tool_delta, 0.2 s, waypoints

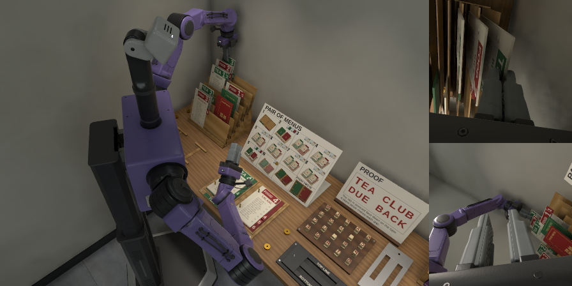R 88 896 850, 25 -52 81, 58 76 31, 22. L 68 830 1435, 4 100 3, 75 -5 66, 6. Base. Camera 1177, 0 72 70, 100 0 0

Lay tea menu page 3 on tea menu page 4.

R500501500 L499502500499500500494 B500500500
